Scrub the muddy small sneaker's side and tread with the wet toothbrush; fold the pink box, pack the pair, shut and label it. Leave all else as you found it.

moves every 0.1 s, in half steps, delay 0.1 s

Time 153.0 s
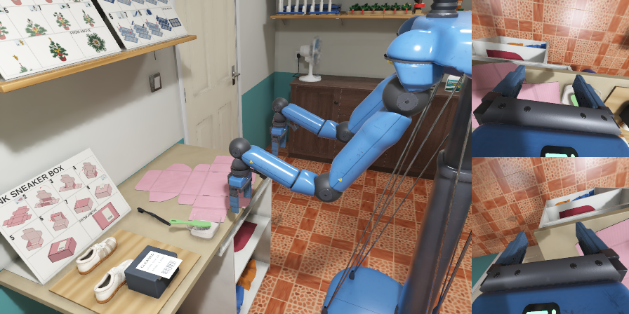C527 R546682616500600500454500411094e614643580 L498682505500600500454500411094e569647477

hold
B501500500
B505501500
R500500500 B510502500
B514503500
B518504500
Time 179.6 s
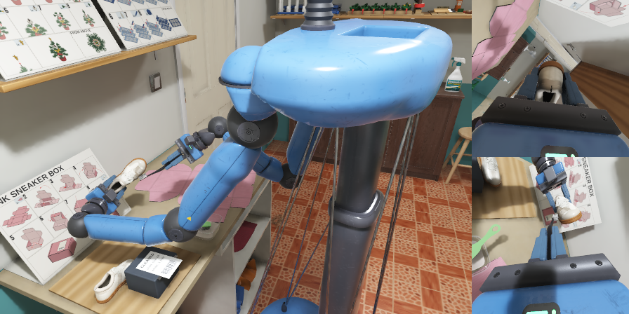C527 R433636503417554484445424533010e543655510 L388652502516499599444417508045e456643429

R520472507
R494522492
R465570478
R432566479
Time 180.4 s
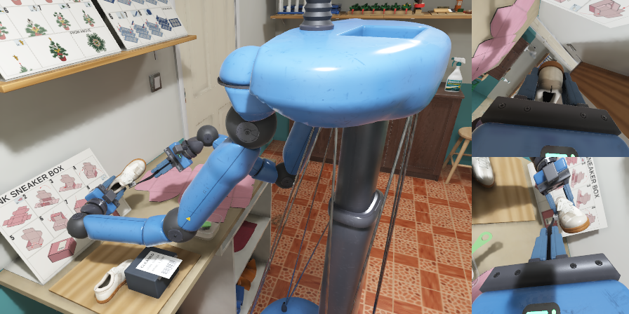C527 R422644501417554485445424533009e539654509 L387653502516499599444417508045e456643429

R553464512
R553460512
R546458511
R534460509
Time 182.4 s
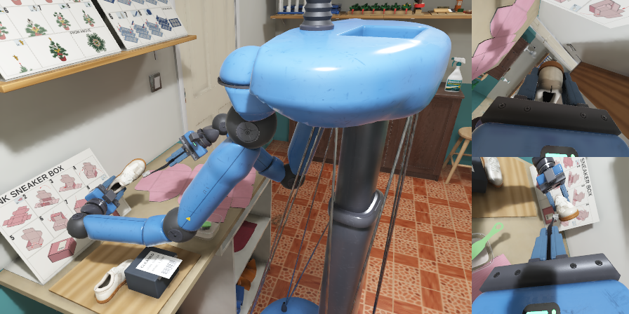C527 R434637503417553485445423534009e545655510 L388653502516499599444417508045e456643429

R414534491
R448508500
R497492503
R535476507
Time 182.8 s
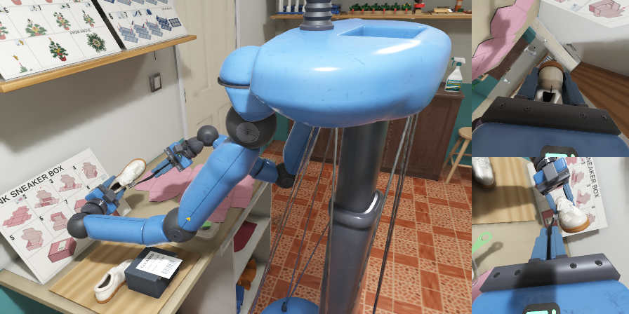C527 R422644501417553484445424533009e539654509 L387653502516499599444417508045e456643429

R554464510
R555458512
R547458513
R533460512
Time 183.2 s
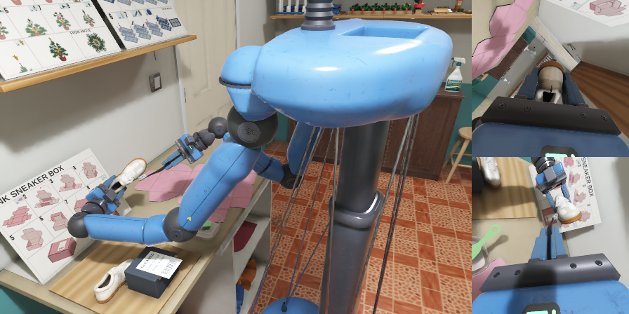C527 R433636503417553485445424534010e544655510 L388652502516499599444417508045e456643429

R519472505
R494522490
R465570478
R433566480
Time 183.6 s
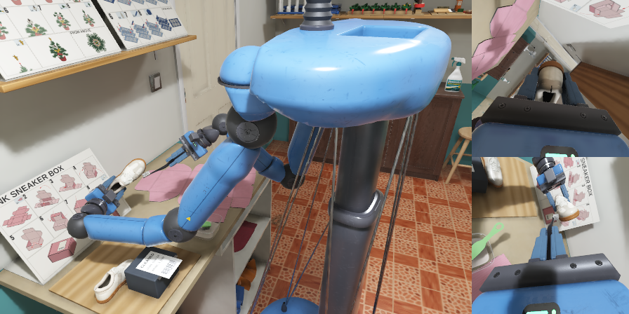C527 R434637503417553485445424534009e545655510 L388653502516499599444417508045e456643429

R416534490
R447508498
R497492503
R534476509
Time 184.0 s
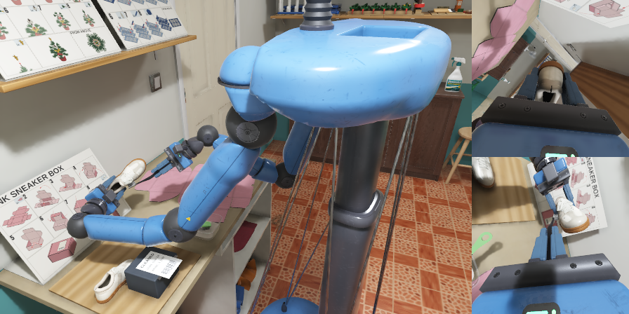C527 R422644501417553484445424534009e539654509 L388653502516499599444417508045e456643429

R555464512
R555460512
R546460511
R532460510
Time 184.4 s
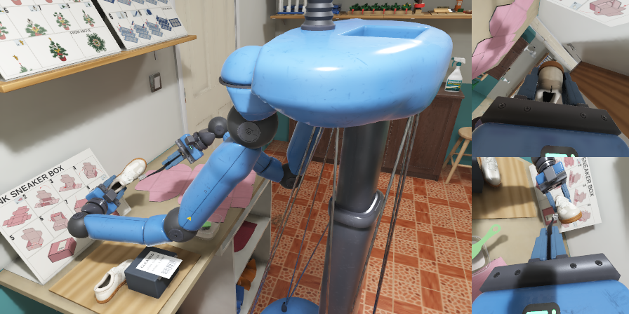C527 R433636503417554484444424533009e543655510 L388652502516498599444417508045e456643429

R519472505
R494520492
R474570479
R479558481
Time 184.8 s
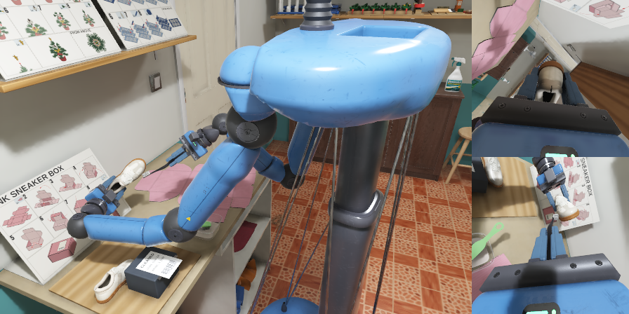C527 R435637503417553485445424534009e545655510 L388653502516499599444417508045e456643429

R492522492
R499504498
hold
R493502499
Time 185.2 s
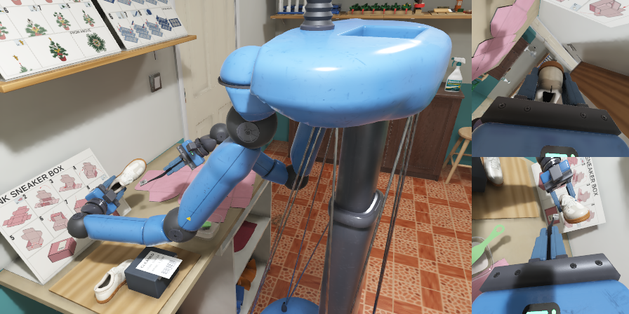C527 R433642501416553485446423534009e548656509 L388653502516499599445417508045e456643429

R454508498
R420512497
R450504499
R500490504
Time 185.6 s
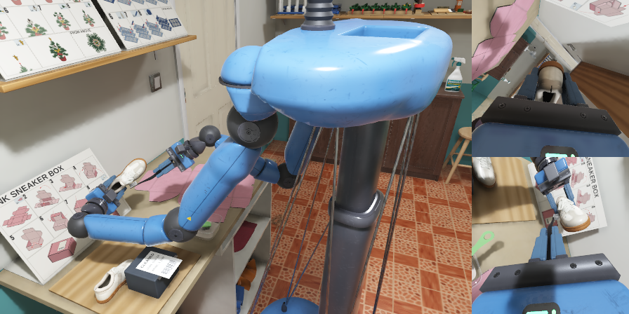C527 R422644501417553485445423534009e541654509 L388653502516499599445417508045e456643429

R536474509
R555464512
R555460512
R547458513
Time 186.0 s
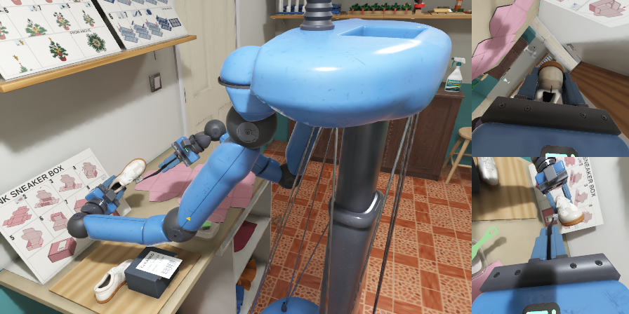C527 R430638503417553485445423534010e542655510 L388652502516499599444417508045e456643429

R535460511
R519470505
R494520490
R465570478
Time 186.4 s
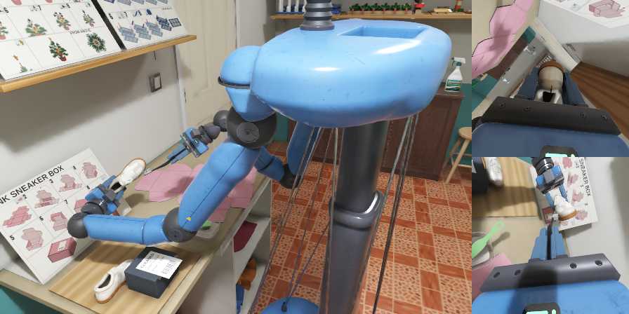C527 R436633504417554484445424534009e544655510 L388653502516499599444418508045e456643429

R433566480
R416534490
R447508498
R498492505
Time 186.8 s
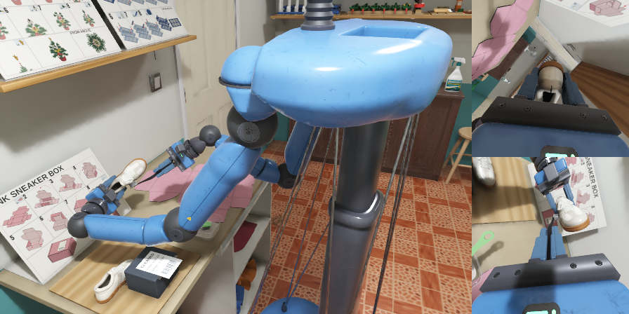C527 R422644501417553485445423534009e541654509 L388653502516499599445417508045e456643429

R536476509
R554464510
R555460512
R547460513
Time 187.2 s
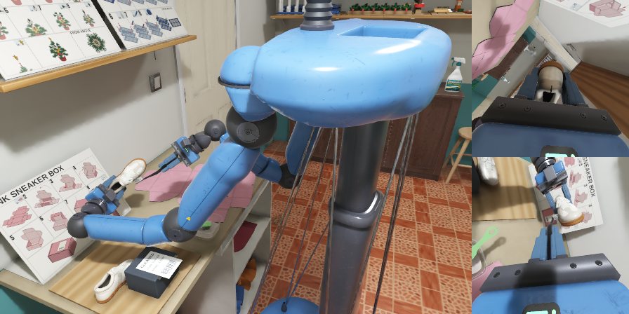C527 R430638503417553485445424533010e542655510 L388652502516499599444417508045e456643429

R532460510
R519470505
R494522492
R465570478
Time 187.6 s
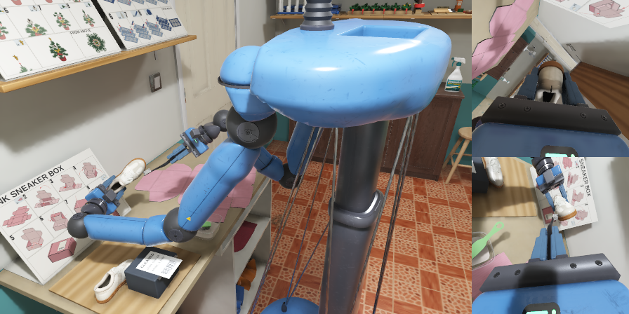C527 R436633504417554484444424534009e544655510 L388653502516499599444418508045e456643429

R432566479
R416534490
R449508498
R497492503
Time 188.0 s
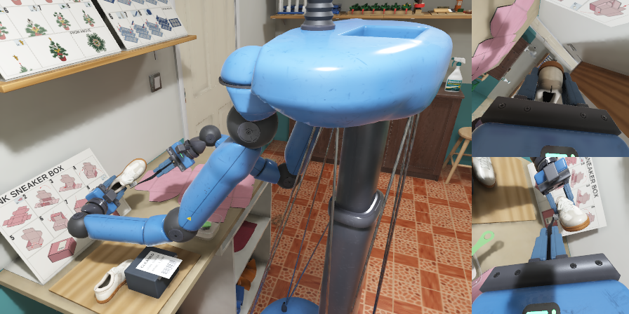C527 R422644501417553485445423534009e541654509 L388653502516499599445417508045e456643429

R534476509
R555464512
R555460512
R546460511
